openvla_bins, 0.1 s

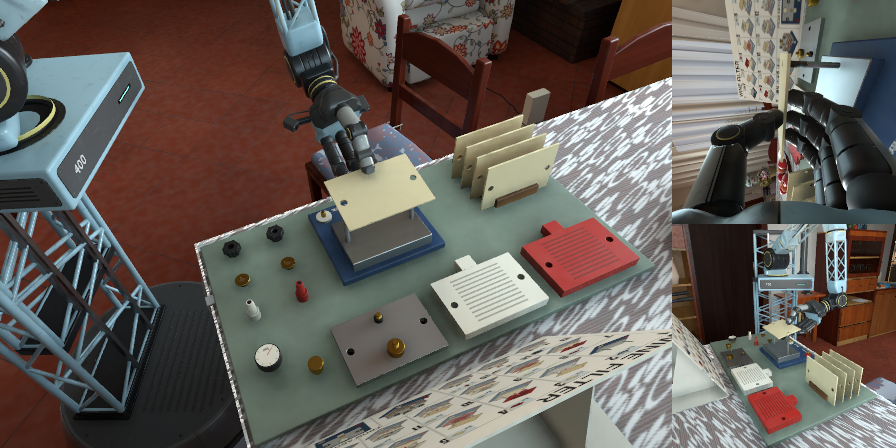R 52 -101 829, 39 82 -42, -2 46 89, 0, tips 0 -11 175, 30 11 178, 0 10 178, -30 10 178. Base. Camera 709, -9 -68 -73

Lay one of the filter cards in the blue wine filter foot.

129 130 130 128 128 128 1 128 128 128 128 128 128 128 128 128 128 128 128 128 128 128
